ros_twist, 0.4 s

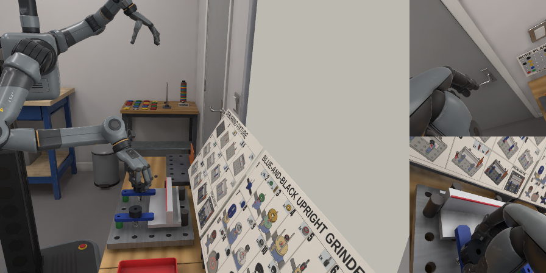R 354 -475 911, -2 -3 -100, 55 -84 1, 34, tips 17 21 123, 26 72 125, 6 72 125, -13 40 66. L 511 33 1384, 0 0 -100, -100 0 0, 96, tips 17 13 122, 29 -106 123, 6 -107 125, -18 -107 121. Base. Camera 159 -1385 1412, 41 85 -32, 91 -42 4

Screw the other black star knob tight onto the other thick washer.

right_twist: {linear: {x: 0.003, y: 0.001, z: -0.001}, angular: {x: 0.00, y: 0.00, z: -0.43}}
right_gripper: {position: 0.015}
right_thumb: {thumb_x: 0.009, thumb_y: 0.077, thumb_z: -0.028}
right_index: {index_x: -0.002, index_y: -0.034, index_z: -0.010}
right_middle: {middle_x: 0.000, middle_y: -0.034, middle_z: -0.015}
right_ring: {ring_x: 0.000, ring_y: 0.000, ring_z: -0.007}
left_twist: {linear: {x: 0.000, y: 0.000, z: 0.000}, angular: {x: 0.00, y: 0.00, z: 0.00}}
left_gripper: {position: 0.096}
left_thumb: {thumb_x: 0.000, thumb_y: 0.000, thumb_z: 0.000}
left_index: {index_x: 0.000, index_y: 0.000, index_z: 0.000}
left_middle: {middle_x: 0.000, middle_y: 0.000, middle_z: 0.000}
left_ring: {ring_x: 0.000, ring_y: 0.000, ring_z: 0.000}
cmd_vel: {linear: {x: 0.000, y: 0.000}, angular: {z: 0.000}}
